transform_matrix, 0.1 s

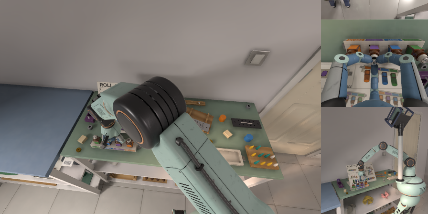R 344 477 885, 0 -1 -100, 50 87 -1, 13, tips 0 -16 133, 12 7 133, -12 7 133. Base. Camera 44 218 1562, 62 7 -78, 11 -99 0
matrix: -0.868 0.496 -0.003 0.344 0.496 0.868 -0.006 0.477 -0.001 -0.007 -1.000 0.885; gripper: 0.013; thumb: 0.000 -0.016 0.133; index: 0.012 0.007 0.133; middle: -0.012 0.007 0.133
base: 0.000 0.000 0.000

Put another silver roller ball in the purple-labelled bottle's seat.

matrix: -0.868 0.496 -0.003 0.343 0.496 0.868 -0.006 0.477 -0.001 -0.007 -1.000 0.885; gripper: 0.021; thumb: 0.000 -0.020 0.133; index: 0.016 0.008 0.133; middle: -0.015 0.008 0.133
